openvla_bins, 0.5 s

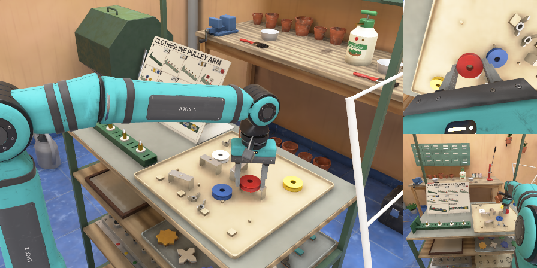R 130 127 998, -1 87 49, -100 -4 5, 55. Camera 667, 2 -87 -49

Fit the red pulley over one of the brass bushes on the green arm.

57 93 176 128 152 142 101
